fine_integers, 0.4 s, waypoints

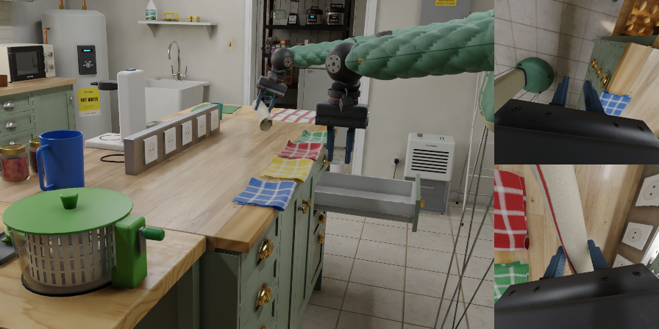R 935 -174 1066, 31 12 -94, 86 38 33, 42. L 509 574 1110, 0 0 -100, 100 0 0, 28. Base. Camera 349 1647 1400, 32 -90 -28, -94 -34 2
93504,-17358,106602,15956,24412,4070,4167,50901,57444,110999,-22180,-22247,45,2836,0,0,0

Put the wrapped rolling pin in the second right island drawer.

87029,-23142,107453,14105,26306,3716,3570,50925,57482,110982,-22297,-22167,92,2836,2,6,-2
